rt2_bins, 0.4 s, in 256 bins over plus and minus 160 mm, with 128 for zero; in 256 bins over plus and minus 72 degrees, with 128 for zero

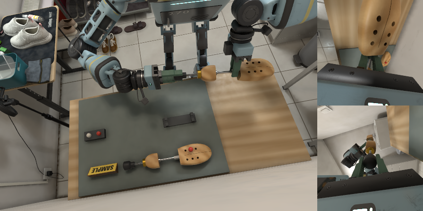R 454 -75 183, 0 100 1, -3 1 -100, 33. L 455 120 181, 43 0 -91, 91 0 43, 15. Base. Camera 793 -101 787, -35 -8 -93, 4 99 -10

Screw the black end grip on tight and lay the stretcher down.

0 128 130 128 128 138 128 202 128 128 128 128 128 128 255 128 128 128
